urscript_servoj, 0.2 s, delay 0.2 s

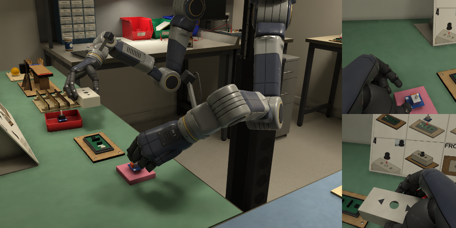R joints 3 23 2 97 36 -74 11, 561 -94 107, 10 64 -76, 99 0 12, 48, tips 15 15 124, 21 79 125, 4 78 125, -12 77 122, -28 77 109. L joints 43 38 -16 70 59 -84 -8, 568 308 72, 0 -67 -74, -100 0 0, 17, tips 15 -25 124, 15 -70 125, 6 -44 74, -10 -40 66, -22 -39 59. Torso joints 599. Base. Camera 884 921 435, -50 -79 -36, -84 54 1
servoj([0.0482, 0.3989, 0.0430, 1.6934, 0.6217, -1.2910, 0.1920]) # right
rq_move(127) # right
set_thumb([0.015, 0.015, 0.124]) # right
set_index([0.021, 0.079, 0.125]) # right
set_middle([0.004, 0.078, 0.125]) # right
set_ring([-0.012, 0.077, 0.122]) # right
set_little([-0.028, 0.077, 0.109]) # right
servoj([0.7535, 0.6675, -0.2808, 1.2215, 1.0383, -1.4649, -0.1364]) # left
rq_move(210) # left
set_thumb([0.015, -0.025, 0.124]) # left
set_index([0.015, -0.070, 0.125]) # left
set_middle([0.006, -0.044, 0.074]) # left
set_ring([-0.010, -0.040, 0.066]) # left
set_little([-0.022, -0.039, 0.059]) # left
set_torso([0.599])
set_base([0.000, 0.000, 0.0000])

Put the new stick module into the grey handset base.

rq_move(168) # right
set_thumb([0.016, 0.053, 0.113]) # right
set_index([0.021, 0.058, 0.121]) # right
set_middle([0.005, 0.068, 0.123]) # right
set_ring([-0.012, 0.072, 0.121]) # right
set_little([-0.028, 0.076, 0.109]) # right
servoj([0.7249, 0.6084, -0.2910, 1.2361, 1.0199, -1.4095, -0.1461]) # left
rq_move(209) # left
set_index([0.015, -0.069, 0.125]) # left
set_little([-0.021, -0.039, 0.059]) # left
set_base([0.000, 0.000, -0.0001])
